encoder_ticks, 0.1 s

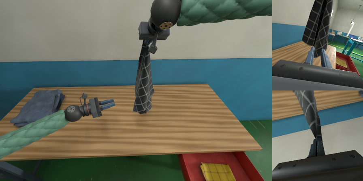R joints 125 41 -105 128 65 -69 -91, 703 -51 1427, 75 15 -64, -15 99 7, 2. L joints 21 62 -44 127 138 -14 -81, 613 141 1110, 40 -92 -3, -92 -40 0, 22. Torso joints 836. Base. Head 0 40. Camera 147 2 1604, 76 0 -65, 0 -100 0
3467,2517,853,3506,2786,1261,1008,2,2287,2753,1543,3495,3616,1890,1126,22,836,0,0,2048,2047,2505

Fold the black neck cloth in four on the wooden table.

3478,2480,851,3487,2826,1182,1073,0,2288,2753,1542,3495,3615,1891,1127,22,836,0,0,2048,2047,2505
